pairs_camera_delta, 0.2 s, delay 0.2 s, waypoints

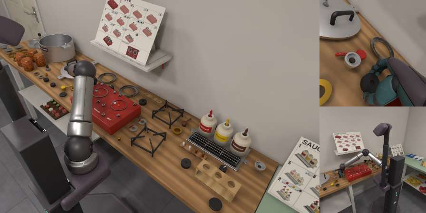R -487 -132 1537, -5 76 65, 50 -55 68, 46, tips 15 16 124, 24 77 125, 6 77 125, -10 41 57, -22 41 52. Base. Camera 942, 5 -76 -65

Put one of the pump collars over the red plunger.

position x=+4 y=-60 z=-65 rotation rx=+0.2 ry=-4.2 rz=-3.6 grip=-15 thumb thumb_x=+0 thumb_y=+12 thumb_z=-2 index index_x=-1 index_y=-6 index_z=-1 middle middle_x=+0 middle_y=-6 middle_z=-1 ring ring_x=-1 ring_y=+2 ring_z=-2 little little_x=+0 little_y=+1 little_z=-1 | base forward=+0 left=+0 turn_left=+0.0
